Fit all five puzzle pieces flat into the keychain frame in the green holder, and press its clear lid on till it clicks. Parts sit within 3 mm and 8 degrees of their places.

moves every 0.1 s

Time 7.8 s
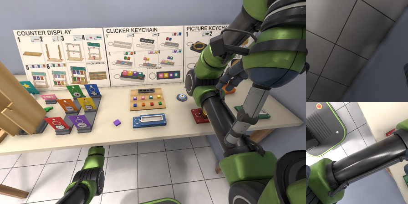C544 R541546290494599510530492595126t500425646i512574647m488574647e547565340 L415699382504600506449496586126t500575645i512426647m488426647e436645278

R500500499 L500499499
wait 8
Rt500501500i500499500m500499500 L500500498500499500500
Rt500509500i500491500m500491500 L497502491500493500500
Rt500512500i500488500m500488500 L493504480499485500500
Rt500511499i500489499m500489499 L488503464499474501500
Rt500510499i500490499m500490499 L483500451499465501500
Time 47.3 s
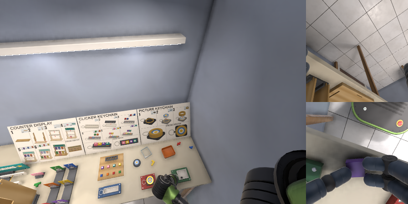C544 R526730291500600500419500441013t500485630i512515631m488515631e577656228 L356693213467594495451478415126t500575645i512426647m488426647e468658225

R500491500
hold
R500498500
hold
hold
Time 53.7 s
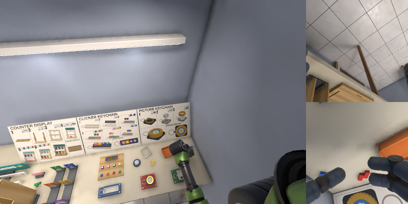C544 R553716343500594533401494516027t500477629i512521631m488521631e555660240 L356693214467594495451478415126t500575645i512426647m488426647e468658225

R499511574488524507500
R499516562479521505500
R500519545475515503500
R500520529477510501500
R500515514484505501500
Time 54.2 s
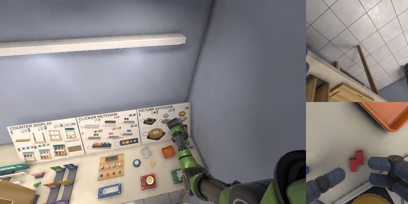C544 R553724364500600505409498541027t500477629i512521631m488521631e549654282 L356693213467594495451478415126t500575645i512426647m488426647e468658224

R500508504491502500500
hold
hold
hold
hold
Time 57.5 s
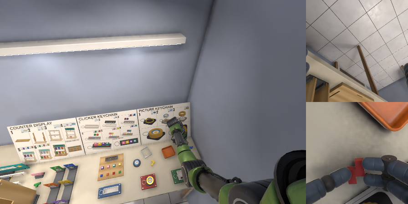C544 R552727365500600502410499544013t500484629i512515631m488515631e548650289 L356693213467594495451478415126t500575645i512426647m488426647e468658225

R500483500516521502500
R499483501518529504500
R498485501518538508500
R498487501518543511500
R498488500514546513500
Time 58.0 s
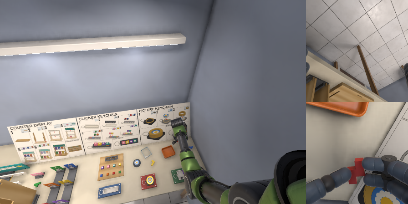C544 R551720366499596528442476578013t500484629i512514631m488515631e550655279 L356693213467594495451478415126t500575645i512426647m488426647e468658225

R498489499510547515500
R498491497506548517500
R498492496503548518500
R498493493501548518500
R498494491499548519500
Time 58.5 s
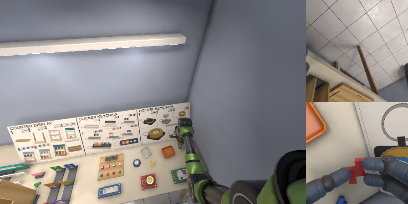C544 R550717365500593536512464593013t500484629i512514631m488515631e553656276 L356693213467594495451478415126t500575645i512426647m488426647e468658225

R497495488499548519500
R498495486499548519500
R497496481499548519500
R497497476499549519500
R497498467499549519500
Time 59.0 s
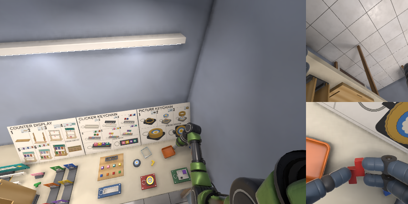C544 R549715358499594535577478560013t500484629i512514631m488515631e555659265 L356693213467594495451478415126t500575645i512426647m488426647e468658225

R496499457499547519500
R496501443499539516500
R496503430498530512500
R496506422497518508500
R497509421494508504500
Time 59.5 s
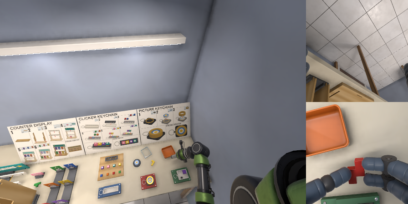C544 R547717332498595532598496518013t500484629i512514631m488515631e552660236 L356693213467594495451478415126t500575645i512426647m488426647e468658225

R498512427486502502500
R498515437477500501500
R499517453474499501500
R500518468477499501500
R501513482484499501500
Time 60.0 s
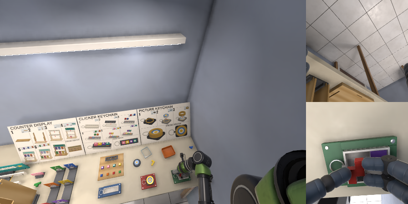C544 R547723310496600504598503517013t500484629i512514631m488515631e550658226 L356693213467594495451478415126t500575645i512426647m488426647e468658225

hold
R500502497497500500500t500504498
R500500499
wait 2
R500500500
R500501499499500500500
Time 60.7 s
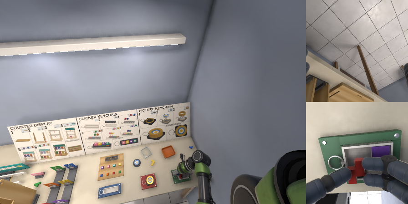C544 R547724308496600500598504517013t500485629i512514631m488515631e550659228 L356693213467594495451478415126t500575645i512426647m488426647e468658225

hold
R500501499
R500502500
R500502500
R500503500
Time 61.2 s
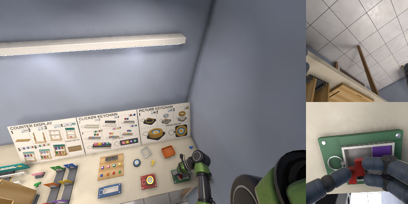C544 R547725308496600499598504517013t500485629i512514631m488515631e550659228 L356693213467594495451478415126t500575645i512426647m488426647e468658225

hold
R500502500
R500502500
hold
hold
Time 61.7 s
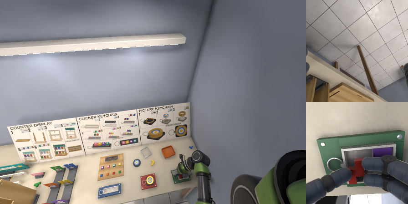C544 R547726308496600499598504517013t500485629i512514631m488515631e550659229 L356693213467594495451478415126t500575645i512426647m488426647e468658225

hold
R501500499t500503498i500498499m500498499
Rt500501500i500499500m500499500
Rt500499500i500501500m500501500
Rt500497500i500502500m500502500
Rt500496500i500504500m500504500
hold
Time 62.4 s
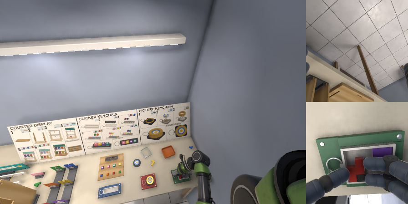C544 R547726308496600499598504517018t500482629i512517631m488517631e550659229 L356693213467594495451478415126t500575645i512426647m488426647e468658225

hold
hold
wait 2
R502490504501502499500t500497500i500503499m500503499
R506481510502506498500
R513475524505513495500t500497500
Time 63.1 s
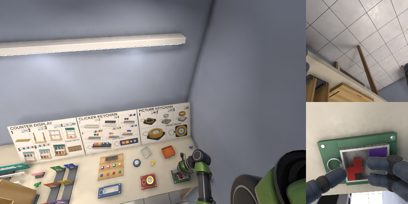C544 R548722310497600500599503513025t500478629i512521630m488521630e550659229 L356693213467594495451478415126t500575645i512426647m488426647e468658225

R519475537507520492500i500501500m500501500
R526479550511528489500
R530483558514532488500
R533489563517535488500
R534494565519535489500
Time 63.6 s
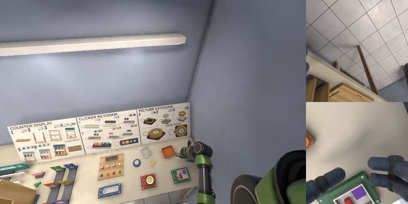C544 R560715333516598514595489471027t500477629i512521630m488522630e551660234 L356693213467594495451478415126t500575645i512426647m488426647e468658225

R535499565521535491500
R534504564523534492500
R532509559523531493500
R527514552521526494500
R520518538516519496500
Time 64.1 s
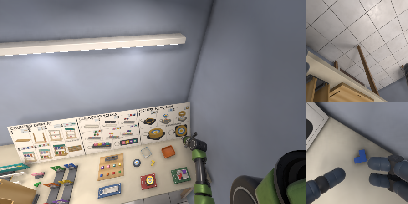C544 R573718359536588530571495430027t500477629i512521630m488522630e553661244 L356693213467594495451478415126t500575645i512426647m488426647e468658225

R514518524512512497500
R507514511
R503507504504503499500
hold
hold
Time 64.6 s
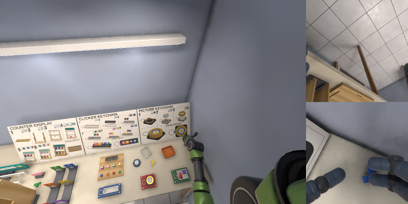C544 R576722364540585534565500424027t500477629i512521630m488522630e554661247 L356693213467594495451478415126t500575645i512426647m488426647e468658225

hold
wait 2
R500505499
R500510499
R500512499
R499511499
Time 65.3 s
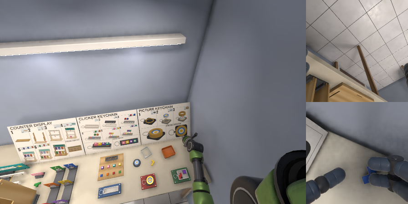C544 R576725363540585534565500424027t500477629i512521630m488522630e554661247 L356693213467594495451478415126t500575645i512426647m488426647e468658225

R499509499
R500507500
R500505499
R499503499
R494502496
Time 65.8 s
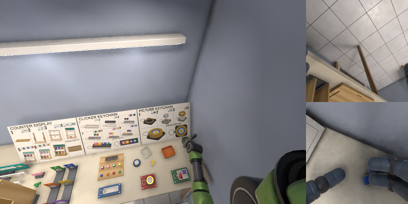C544 R575728363540585534565500424027t500477629i512521630m488522630e554661248 L356693213467594495451478415126t500575645i512426647m488426647e468658225

R487501493
R482500491
R480500490
R480500490
R480500490m500501501
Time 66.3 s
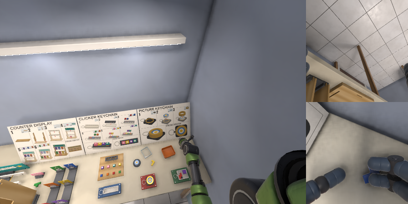C544 R569728361540585534565500424027t500477629i512521630m488521630e554661245 L356693213467594495451478415126t500575645i512426647m488426647e468658225

R481500489
R480500490
R480500490
R480500490
R480500490
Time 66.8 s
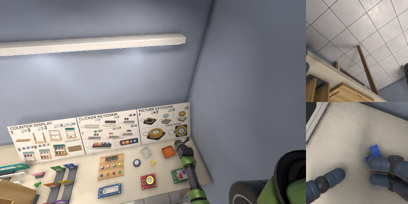C544 R560729356540585534565500424027t500477629i512521630m488522631e554661240 L356693213467594495451478415126t500575645i512426647m488426647e468658225

R481499491
R487499493
R493499496
R498495498
R500490499
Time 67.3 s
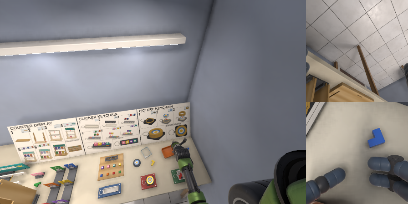C544 R555728354540585534565500424027t500477629i512521630m488522631e555660239 L356693213467594495451478415126t500575645i512426647m488426647e468658225

R500485499
R500483499
R500486499
hold
hold
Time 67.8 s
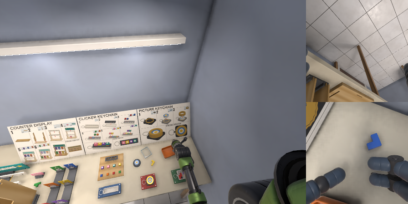C544 R555723354540585534565500424027t500477629i512521630m488522631e555660237 L356693213467594495451478415126t500575645i512426647m488426647e468658225

hold
hold
R509500504
R519501509
R529504514
R534508516
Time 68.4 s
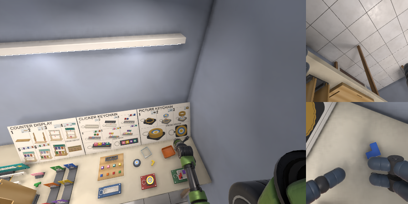C544 R560723357540585534565500424027t500477629i512521630m488522631e554660240 L356693213467594495451478415126t500575645i512426647m488426647e468658225

R530512513
R521513509
R511511504
R505508502
R502505500
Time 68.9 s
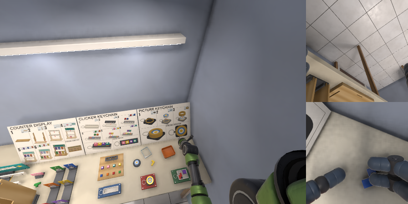C544 R568728360540585534565500424027t500477629i512521630m488522631e554661244 L356693213467594495451478415126t500575645i512426647m488426647e468658225

R501504499
hold
hold
Rm500500501
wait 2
R497502497
R494502494m500501502
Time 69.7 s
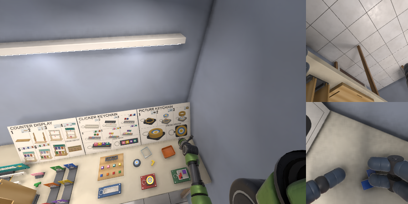C544 R568729361540585534565500424027t500477629i512521630m488521630e554661245 L356693213467594495451478415126t500575645i512426647m488426647e468658225

R490501491
R487501488
R486502486
R485502486m500502502
R484502485
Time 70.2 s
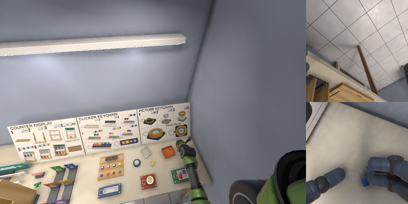C544 R564729357540585534565500424027t500477629i512521630m488521630e554661241 L356693213467594495451478415126t500575645i512426647m488426647e468658225

R484502485m500502503
R485502486m500503503
R487502487
R490502489
R493502492
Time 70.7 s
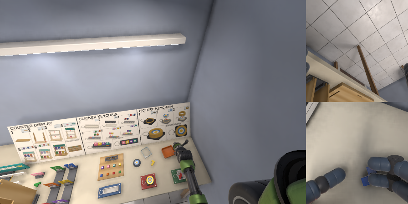C544 R558728352540585534565500424027t500477629i512521630m488521631e555660236 L356693213467594495451478415126t500575645i512426647m488426647e468658225

R496498495m500503502
R498492496
R499487498
R500484499m500500499
R500488499m500499498
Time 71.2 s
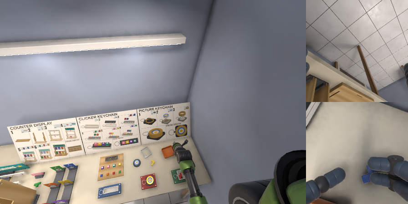C544 R557725350540585534565500424028t500477629i512521630m488523632e555660234 L356693213467594495451478415126t500575645i512426647m488426647e468658225

R500493499m500498498
hold
hold
hold
R501491499497499502500
R502483498494497505500
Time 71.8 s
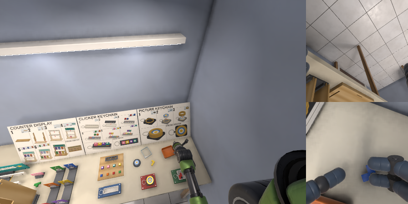C544 R557723350539586533565500424027t500477629i512521630m488522630e555660234 L356693213467594495451478415126t500575645i512426647m488426647e468658225

R503480497490496508500
R503484495487494511500
R502489495486493512500
R502495494486493513500
R503499495486493514500
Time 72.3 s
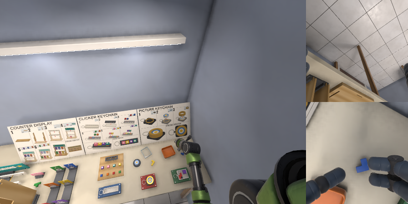C544 R557717348524595521571497430027t500477629i512521630m488522630e554660239 L356693213467594495451478415126t500575645i512426647m488426647e468658225

R503503494486493514500
R503508494486493514500
R503513494487493514500
R503518496490494511500
R502520497493496508500
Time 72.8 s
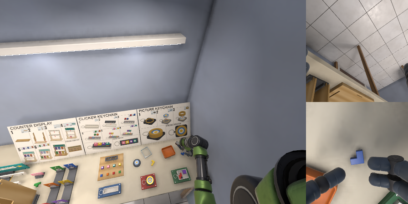C544 R558721346504600503578499438027t500477629i512521630m488522630e554661248 L356693213467594495451478415126t500575645i512426647m488426647e468658225

R501515497
R500508498
hold
R500500499
hold
hold
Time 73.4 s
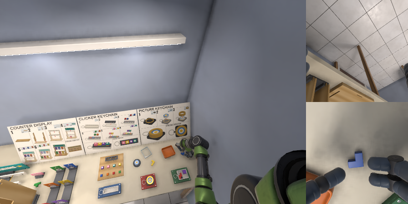C544 R558725345500600500579500439027t500477629i512521630m488522630e555661251 L356693213467594495451478415126t500575645i512426647m488426647e468658225

R501506500500499500500
R501512501500498500500
R501515501500498500500
R500513500
R500508499
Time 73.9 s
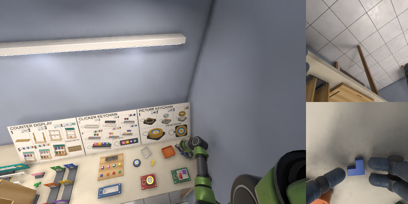C544 R558730346500600500581500441027t500477629i512521630m488522630e555661252 L356693213467594495451478415126t500575645i512426647m488426647e468658225

R500504499
hold
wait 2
Rt500504500i500496500m500496500
Rt500505500m500495500
Rt500505500i500495500m500495500
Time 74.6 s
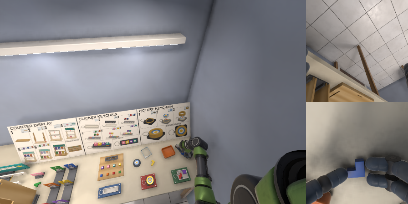C544 R558731346500600500581500441020t500481629i512518630m488518630e555661252 L356693213467594495451478415126t500575645i512426647m488426647e468658225

Rt500505500i500495500m500495500
Rt500505500i500495500m500495500
Rt500505500i500495500m500495500
Rt500501499i500500499m500499499
Rt500502498i500498498m500498498
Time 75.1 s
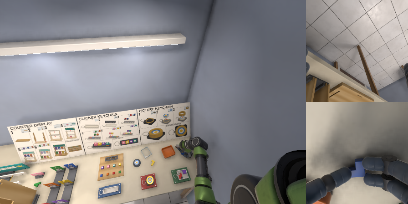C544 R558731346500600500581500441014t500484629i512515631m488515631e555661252 L356693213467594495451478415126t500575645i512426647m488426647e468658225

hold
R500498499t500504499i500497499m500497499
R500495499
R500491499
R500488499
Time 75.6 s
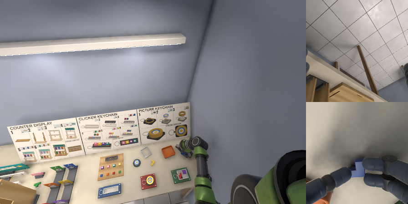C544 R558729346500600500581500441013t500485630i512515631m488515631e555661252 L356693213467594495451478415126t500575645i512426647m488426647e468658225

hold
hold
hold
hold
R500490497506496500500
R500482492513492499500
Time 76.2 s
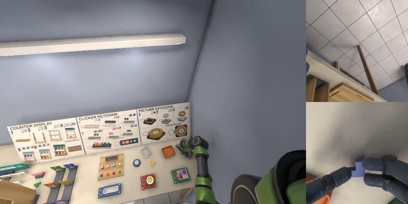C544 R558727345500600501581501442013t500485630i512515631m488515631e555661251 L356693213467594495451478415126t500575645i512426647m488426647e468658225

R500476483519483497500
R499476474522475495500
R498478465520465492500
R497482456516459489500
R497488445508456488500
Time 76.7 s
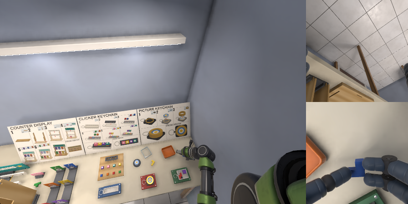C544 R558718335502596529597505477013t500485630i512515631m488515631e550660233 L356693213467594495451478415126t500575645i512426647m488426647e468658225

R496494437499458489500
R496504436486469495500
R497513441476483501500
R499520457473493503500
R500522473476498504500
